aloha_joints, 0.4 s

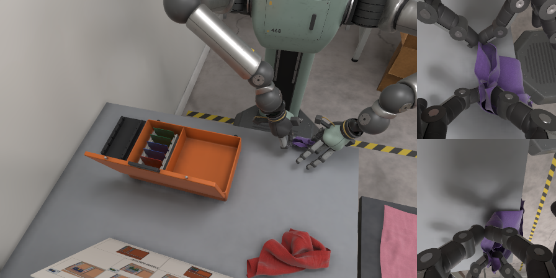R joints 119 13 -126 109 -30 20 13, 459 69 49, -7 39 -92, -100 3 9, 0, tips 0 -11 143, 23 77 145, 0 5 143, -23 87 142. L joints 109 56 -115 117 -50 24 146, 459 141 50, -8 -53 -84, -99 17 -1, 0, tips 0 10 143, 23 -87 141, 0 -6 144, -23 -77 145. Torso joints 588. Base. Camera 1040 26 896, -51 -23 -83, -29 95 -9
[1.897, 0.975, -2.015, 2.044, -0.864, 0.419, 2.556, 0.00, 0.000, 0.010, 0.143, 0.023, -0.087, 0.141, 0.000, -0.006, 0.144, -0.023, -0.077, 0.145, 2.083, 0.224, -2.191, 1.896, -0.527, 0.347, 0.230, 0.00, 0.000, -0.011, 0.143, 0.023, 0.077, 0.145, 0.000, 0.005, 0.143, -0.023, 0.087, 0.142, 0.588, 0.000, 0.000, 0.000]

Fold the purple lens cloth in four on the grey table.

[1.885, 0.947, -2.008, 1.988, -0.864, 0.427, 2.547, 0.00, 0.000, -0.008, 0.134, 0.023, -0.089, 0.140, 0.000, 0.018, 0.130, -0.023, -0.077, 0.145, 2.075, 0.212, -2.199, 1.842, -0.532, 0.366, 0.198, 0.00, 0.000, 0.005, 0.135, 0.023, 0.077, 0.145, 0.000, -0.016, 0.131, -0.023, 0.089, 0.140, 0.588, 0.000, 0.000, 0.000]
